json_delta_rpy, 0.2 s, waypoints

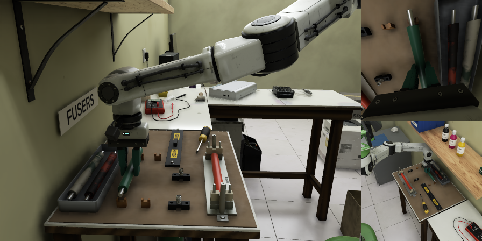R 876 188 40, 0 0 -100, 100 4 0, 22. Base. Camera 698 876 398, 7 -95 -31, -100 -7 0

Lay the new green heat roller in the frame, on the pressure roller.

{"arm": {"position": {"x": -13.4, "y": -0.4, "z": 34.2}, "rotation": {"roll": -0.1, "pitch": 0.0, "yaw": 0.0}, "grip": 0.00}, "base": {"forward": 0.1, "left": 0.1, "turn_left": 0.0}}
